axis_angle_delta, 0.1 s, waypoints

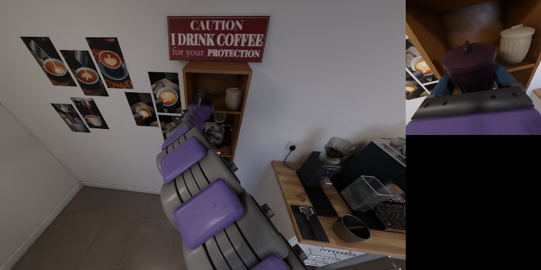R 676 209 675, 98 -12 -13, -12 -99 1, 82. Base. Head 6 39. Camera 57 152 980, 77 8 -63, 10 -99 0

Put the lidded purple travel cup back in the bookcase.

position: 9.4 -0.8 0.0; rotation: 0.19 -0.61 -0.77 1.1; gripper: 5.6
base: 0.1 0.1 0.0
head: -0.2 0.0
